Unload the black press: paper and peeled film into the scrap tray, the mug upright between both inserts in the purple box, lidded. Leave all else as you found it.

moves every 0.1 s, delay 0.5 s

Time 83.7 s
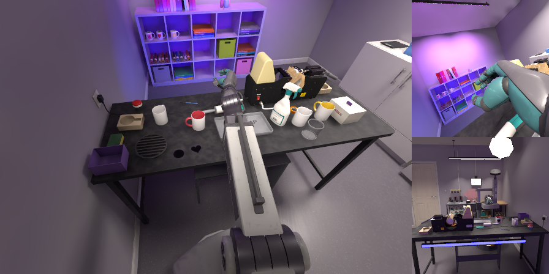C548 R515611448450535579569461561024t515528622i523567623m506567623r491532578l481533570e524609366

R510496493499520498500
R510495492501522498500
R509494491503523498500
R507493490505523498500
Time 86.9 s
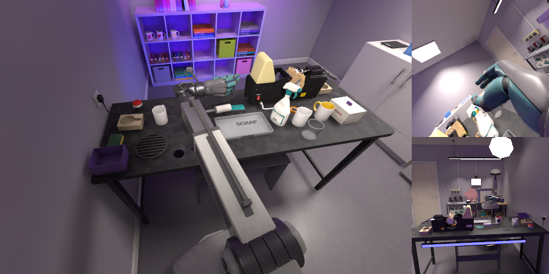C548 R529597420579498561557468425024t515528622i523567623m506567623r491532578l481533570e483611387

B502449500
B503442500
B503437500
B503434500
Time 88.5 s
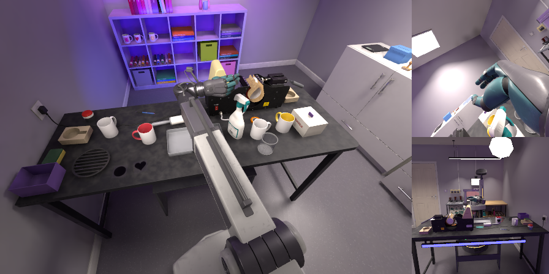C548 R536594425580499560556468424024t515528622i523567623m506567623r491532578l481533570e492608393

hold
hold
R509503508497498504500
R518506515493496509500
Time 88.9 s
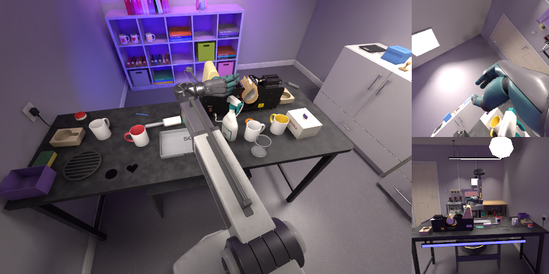C548 R531594420579499561557468425024t515528622i523567623m506567623r491532578l481533570e486609386

R527509521489493513500
R532512526487491517500
R535514528487489519500
R535515529487488519500
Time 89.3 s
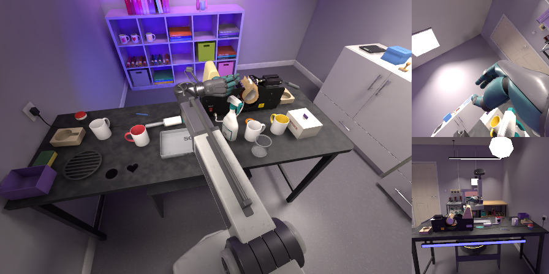C548 R532594421579499561558468425024t515528622i523567623m506567623r491532578l481533570e488608387

R534517528487487520500
R532519527488486520500
R530523525490486520500
R528527523492485521500
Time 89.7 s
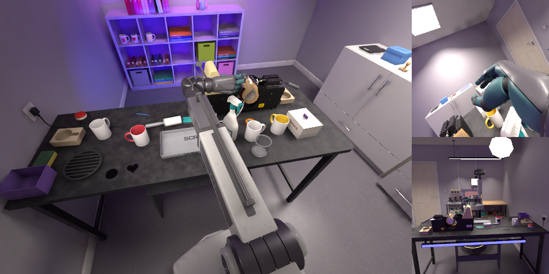C548 R544599430570525567571470437024t515528622i523567623m506567623r491532578l481533570e498600390

R525530521493485521500
R523533519494485521500
R521535517495486521500
R519534515497487520500
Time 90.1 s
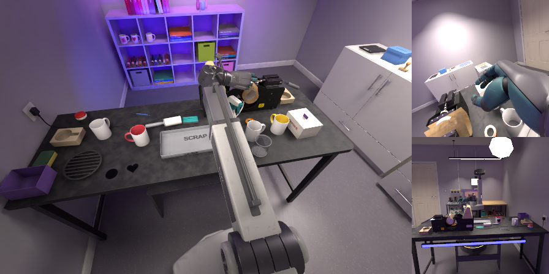C548 R557608442546554571588484456024t515528622i523567623m506567623r491532578l481533570e516593393

R515527512498489517500
R511519508499492512500
R505511504500496506500
hold
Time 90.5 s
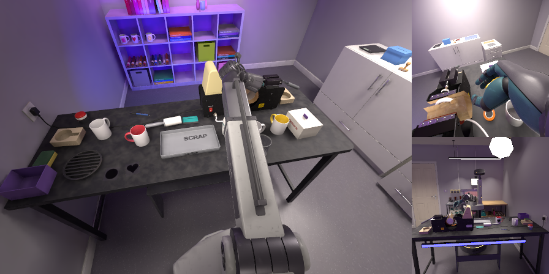C548 R566623451512569571597509476024t515528622i523567623m506567623r491532578l481533570e535593395

hold
hold
hold
R497504509
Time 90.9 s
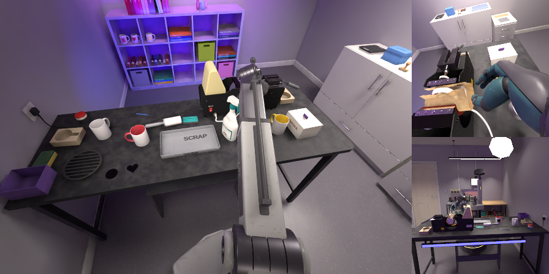C548 R571633455487571570595529488024t515528622i523567623m506567623r491532578l481533570e547596396

R494507517499500501500
R493506521
R495502521500500500500
R496501520
R496500518
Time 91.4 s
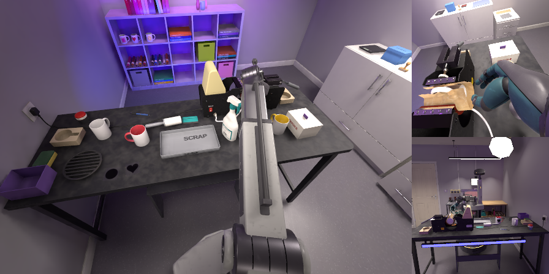C548 R571633455486570570595530489024t515528622i523567623m506567623r491532578l481533570e547596397

R498500511
hold
hold
hold
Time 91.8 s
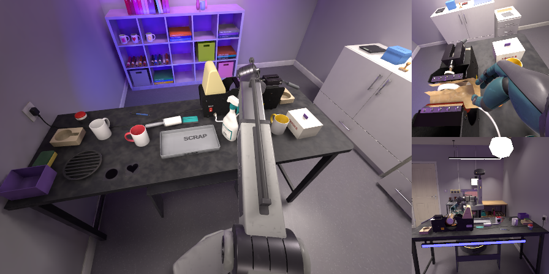C548 R568635464486571569595530488024t515528622i523567623m506567623r491532578l481533570e545597406

hold
hold
Rt500504500i500499501m500497500
Rt500506500i500497501m500495500
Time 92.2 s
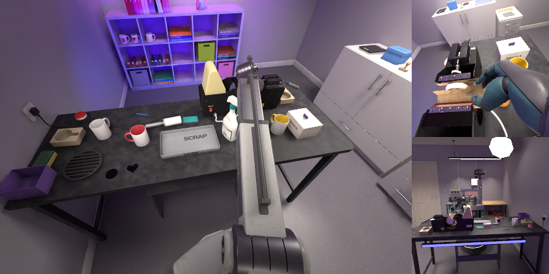C548 R567635468486571569595530488024t515528622i523567623m506567623r491532578l481533570e545597409

Ri500496500m500495500
Rt500505500i500493499m500495500
Rt500505500i500493499m500495500
Rm500495500
Rt500505500i500496499m500495500
Rt500505500i500496499m500495500
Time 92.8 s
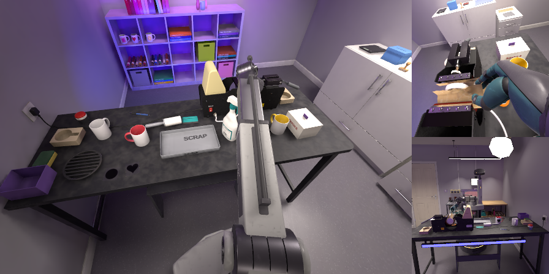C548 R567635468486571569595530488017t515532622i523566623m506564623r491532578l481533570e545597409

Rt499505500m500495500
Rt499505500m500495500
Rt500505500i500497500m500495500
Rt500506499m500494499
